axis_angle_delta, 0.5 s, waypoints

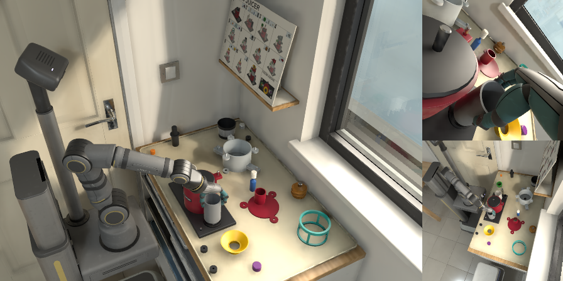R 374 -146 114, 0 0 -100, 98 -18 0, 53, tips 13 5 105, 18 71 105, 3 71 105. Base. Camera -72 -1032 1177, 35 70 -62, 89 -45 0

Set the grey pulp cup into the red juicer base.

position: 0.0 -0.1 -1.1; rotation: 0.83 -0.55 -0.02 0.5; gripper: 3.8; thumb: 0.1 2.2 -0.2; index: -0.1 -1.4 -0.1; middle: 0.1 -0.8 -0.1
base: 0.0 0.0 0.0
